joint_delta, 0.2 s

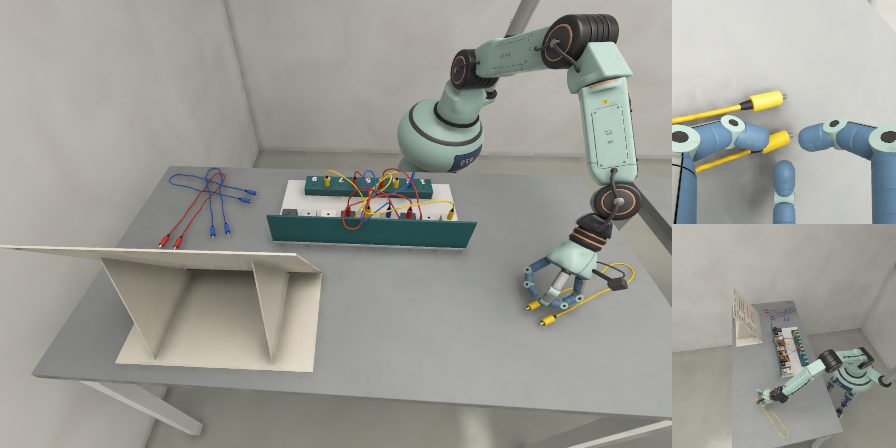R joints 22 46 76 -48 35 150, 581 -369 32, 17 -57 -80, -72 -63 30, 27, tips 0 -21 133, 18 11 132, -18 11 132. Torso joints 255. Base. Camera 644 -931 688, -58 34 -74, 52 85 -2

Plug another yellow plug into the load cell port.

R504516496485487513500t500500500i500500500m500500500 B500500500
